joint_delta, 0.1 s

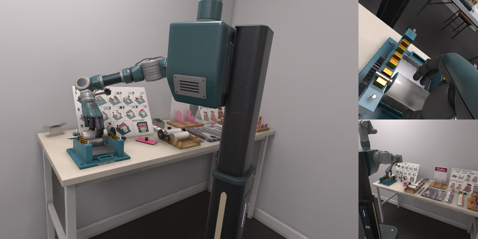R joints 79 5 -103 47 122 -92 -124, 529 36 892, 0 0 -100, -95 30 0, 51, tips 15 14 125, 23 80 126, 6 79 126, -10 40 66, -22 39 59. Torso joints 758. Base. Camera -265 636 1213, 51 -83 -24, -84 -54 9

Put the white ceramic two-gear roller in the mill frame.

R523514499531514495517499t500500500i500500500m500501500r500500500l500500499 B500500500
